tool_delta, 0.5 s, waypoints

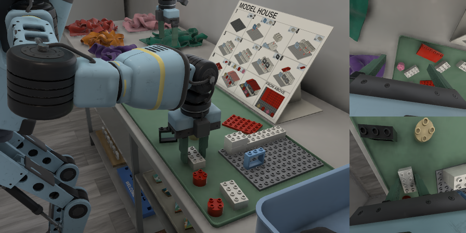R 44 469 637, 0 100 0, 92 0 40, 37. L -28 379 1286, 0 100 0, 44 0 -90, 110. Base. Camera 490, 0 50 87, 100 0 0

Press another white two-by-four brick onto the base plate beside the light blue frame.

R500500490500500500463 L500500500
